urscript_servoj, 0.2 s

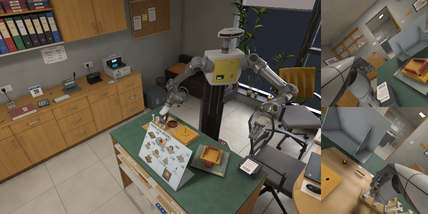R joints -33 33 10 131 5 -78 60, 297 -561 95, 0 0 -100, 60 -80 0, 3, tips 18 46 131, 26 66 133, 5 65 131, -11 43 71. L joints 49 44 -62 104 33 -32 36, 697 29 232, 28 -31 -91, -62 67 -42, 104, tips 9 10 133, 25 -112 135, 6 -113 135, -11 -113 131. Torso joints 913. Base. Camera 1665 -641 1183, -83 3 -56, 7 100 -5
servoj([-0.5756, 0.5784, 0.1799, 2.2843, 0.0812, -1.3613, 1.0457]) # right
rq_move(247) # right
set_thumb([0.018, 0.046, 0.131]) # right
set_index([0.026, 0.066, 0.133]) # right
set_middle([0.005, 0.065, 0.131]) # right
set_ring([-0.011, 0.043, 0.071]) # right
servoj([0.8606, 0.7594, -1.0740, 1.8211, 0.5675, -0.5589, 0.6227]) # left
rq_move(0) # left
set_thumb([0.009, 0.010, 0.133]) # left
set_index([0.025, -0.112, 0.135]) # left
set_middle([0.006, -0.113, 0.135]) # left
set_ring([-0.011, -0.113, 0.131]) # left
set_torso([0.913])
set_base([0.000, 0.000, 0.0000])

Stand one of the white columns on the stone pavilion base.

servoj([-0.5631, 0.6145, 0.1956, 2.3414, 0.1161, -1.4366, 1.0600]) # right
rq_move(255) # right
set_thumb([0.020, 0.055, 0.128]) # right
set_index([0.025, 0.061, 0.131]) # right
set_middle([0.005, 0.061, 0.129]) # right
servoj([0.8600, 0.7588, -1.0740, 1.8199, 0.5673, -0.5577, 0.6224]) # left
